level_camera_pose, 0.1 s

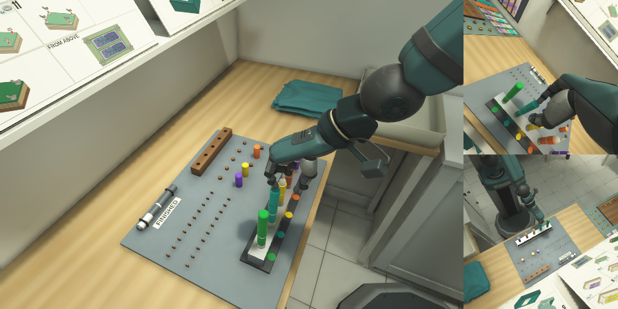R 90 397 333, -1 100 0, -96 -1 29, 15, tips 15 26 124, 15 68 126, 6 44 70. Camera 1383, -3 68 73, 100 4 0
R523599333499600500404499529015t500500500i500500500m500500500

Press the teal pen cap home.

R522601333499600500404499529015i500501500m501500501
